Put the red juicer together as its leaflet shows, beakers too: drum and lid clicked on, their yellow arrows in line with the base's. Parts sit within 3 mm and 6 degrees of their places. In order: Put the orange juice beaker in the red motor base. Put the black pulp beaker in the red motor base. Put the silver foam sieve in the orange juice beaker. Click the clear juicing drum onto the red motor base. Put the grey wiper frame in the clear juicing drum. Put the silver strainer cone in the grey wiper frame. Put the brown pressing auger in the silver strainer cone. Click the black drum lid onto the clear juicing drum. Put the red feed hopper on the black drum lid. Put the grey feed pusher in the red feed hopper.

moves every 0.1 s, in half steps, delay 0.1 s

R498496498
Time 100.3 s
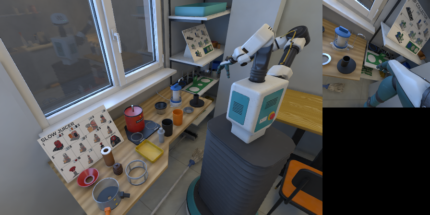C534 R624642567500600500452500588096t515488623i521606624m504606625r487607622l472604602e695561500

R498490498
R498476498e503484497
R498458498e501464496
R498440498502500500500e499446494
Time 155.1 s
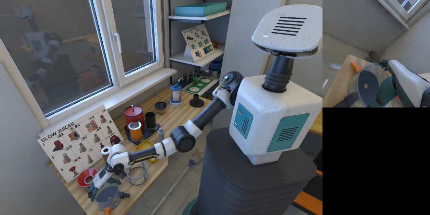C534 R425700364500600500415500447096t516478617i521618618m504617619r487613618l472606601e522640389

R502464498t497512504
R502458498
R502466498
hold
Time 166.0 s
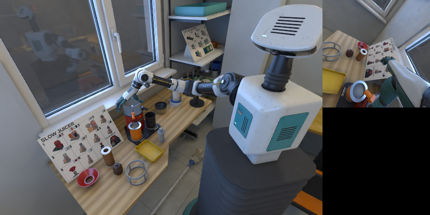C534 R449649471499600499415499448096t515463606i521630607m504630608r487631604l470624585e545624480

Rt501507507i497492508m499471508r500485507l500497504
Rt503514512i495483513m500433495r500444508l502472519
Rt501519513i495482512m502427473r502417478l507432512
Rt499517510i497484509m503451460r502434459l509423477
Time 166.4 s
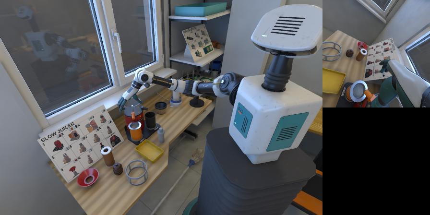C534 R449649471499600499415499448096t516470613i518621615m503593615r487606614l470615594e545624480

Rt499511505r502471458l506451456
Rt499505502m501494490r501494480l502485467
Rm500498497r501499493l500499487
R503498497t500507501i500497501r501500497l501500496
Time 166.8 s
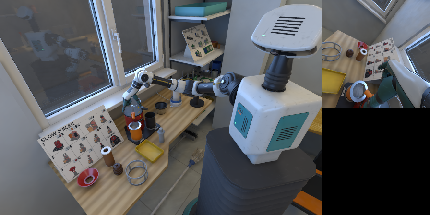C534 R449649471499600499415499448072t515488623i515606624m506543576r490540568l478539563e545624480

R506510473t500512502i500489502
R509526443t500508501i500491502
R511542412t500505500i500494500
R513550396t500503500i500497500
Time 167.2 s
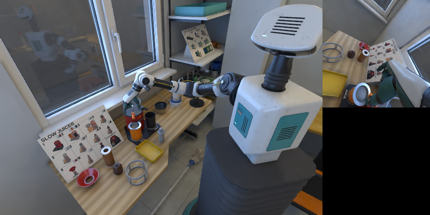C534 R450652465499600499415499448056t515498625i515596626m506543574r490540566l479539560e546626479

R513554388t500504500i500497500
R513556388t500506501i500495501l500500499
R513556388t500501500i500499500
R514554390502500498500t500508500i500492500m500500499r500500499
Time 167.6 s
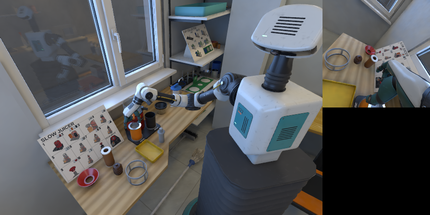C534 R453663444499600499415499448048t515503625i515591626m506543574r490540566l479539560e547641467

R515554389t501520499i501480499m500500497r500500497l500501498
R515554389t500501500i500499500m500501500r500500501l500501500
R515556389t500491499i500510499m500500501l500500501
R514556390i499513499
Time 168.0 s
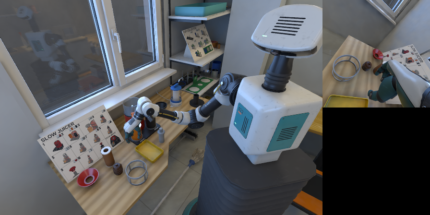C534 R455673425500600500414500448031t516515625i516579626m506543573r490540564l479539558e547656444

R514558390
R513558394
R512558408
R509554432
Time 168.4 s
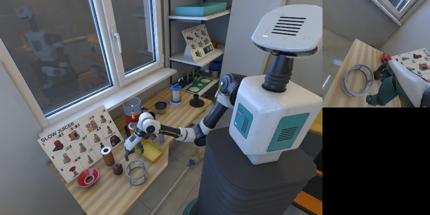C534 R458686402500600500414500448049t515503624i515591625m506543574r490540566l479539560e551664418

R505538460
hold
hold
hold
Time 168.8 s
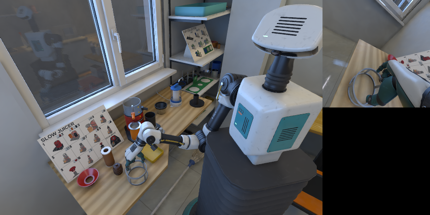C534 R458693395500600500415500448049t515503624i515591625m506543574r490540566l479539560e554665408

R502498498
R502504498
R502518498
R502532498
R502540498
